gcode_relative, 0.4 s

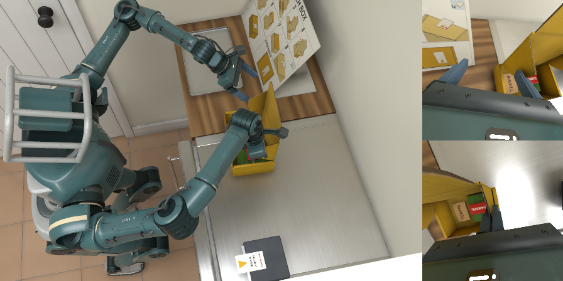R 581 -72 148, 26 -1 -97, -6 -100 0, 2. L 606 166 142, 68 -31 -67, -37 -93 6, 100. Base. Camera 373 -557 1262, 5 44 -89, 98 -18 -3

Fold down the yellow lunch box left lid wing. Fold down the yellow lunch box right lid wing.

T1 G91 G1 X-18.4 Y1.0 Z-19.9 A-0.9 B-14.5 C0.0 S0.4
T2 G91 G1 X-17.8 Y1.1 Z-10.9 A0.0 B0.0 C0.0 S100.3
